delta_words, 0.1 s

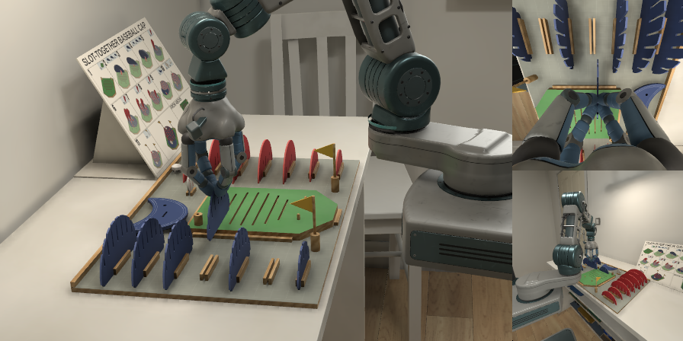R -96 551 1359, 1 100 2, -54 -1 84, 4, tips 0 -11 157, 12 0 157, 0 12 157, -12 0 157. Base. Camera 1426, -2 36 93, 100 5 0

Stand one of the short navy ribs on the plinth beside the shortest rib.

R right 6 away 50 tipaway 1 close 4t500512494i483500490m500483490r517500491 B500500500
